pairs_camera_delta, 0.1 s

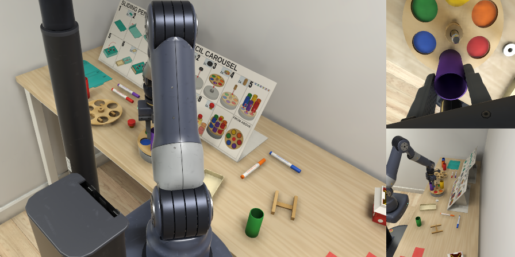R -118 17 1214, -6 77 63, 99 -5 15, 38. Base. Camera 907, 7 -77 -63

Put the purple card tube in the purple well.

position x=+0 y=+1 z=+0 rotation rx=-0.6 ry=-0.3 rz=+0.3 grip=+15 | base forward=+0 left=+0 turn_left=+0.0
